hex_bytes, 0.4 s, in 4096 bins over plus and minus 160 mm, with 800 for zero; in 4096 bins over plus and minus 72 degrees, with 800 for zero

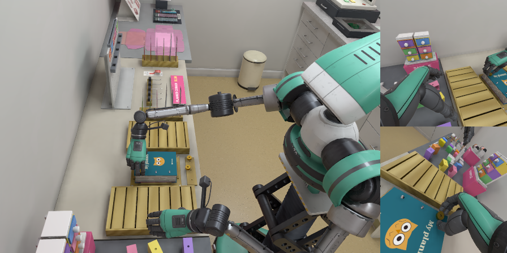R -119 962 820, 0 100 0, 0 0 -100, 22, tips 15 29 124, 24 67 126, 6 65 125, -10 40 66, -21 39 59. L 6 830 525, -10 83 55, 99 1 16, 96, tips 15 12 123, 21 -106 124, 4 -106 125, -13 -107 122, -28 -104 102. Base. Camera 1001, 6 65 75, 100 -9 0

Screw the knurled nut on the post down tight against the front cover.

80D8088068078019FED8380182C8018008008008007D2801800800800800800800800800800800800800000800800800800800800800800800800800800800800800800800800
